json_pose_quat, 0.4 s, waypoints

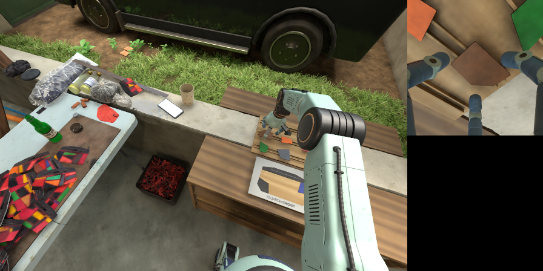R 640 139 41, 1 0 -100, -28 96 0, 69, tips 0 -42 147, 37 21 147, -37 21 147. Base. Camera 33 239 808, 49 22 -84, 42 -91 0
{"arm": {"position": [0.640, 0.139, 0.041], "rotation": [0.004, -0.142, 0.990, 0.000], "gripper": 0.069, "thumb": [0.000, -0.042, 0.147], "index": [0.037, 0.021, 0.147], "middle": [-0.037, 0.021, 0.147]}, "base": [0.000, 0.000, 0.000]}

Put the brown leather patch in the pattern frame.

{"arm": {"position": [0.639, 0.138, 0.033], "rotation": [0.005, -0.137, 0.990, 0.000], "gripper": 0.045, "thumb": [0.000, -0.030, 0.147], "index": [0.026, 0.015, 0.147], "middle": [-0.027, 0.015, 0.147]}}
